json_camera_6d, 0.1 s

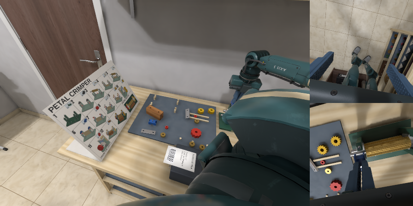R 389 -12 669, 0 75 66, 95 21 -23, 4. L -466 256 144, 0 75 66, 32 -62 71, 110. Base. Head -42 41. Camera 586, 0 -75 -66
{"right": {"position": [0.389, -0.012, 0.669], "rotation": [0.311, -0.629, 0.712, 0.950, 0.208, -0.232], "gripper": 0.004}, "left": {"position": [-0.466, 0.256, 0.144], "rotation": [-0.947, -0.213, 0.241, 0.322, -0.622, 0.714], "gripper": 0.110}, "base": [0.000, 0.000, 0.000], "head": [-0.733, 0.715]}

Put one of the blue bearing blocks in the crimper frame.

{"right": {"position": [0.391, -0.004, 0.680], "rotation": [0.303, -0.619, 0.725, 0.953, 0.198, -0.229], "gripper": 0.000}, "left": {"position": [-0.466, 0.256, 0.144], "rotation": [-0.947, -0.213, 0.241, 0.322, -0.622, 0.714], "gripper": 0.110}, "base": [0.000, 0.000, 0.000], "head": [-0.733, 0.715]}
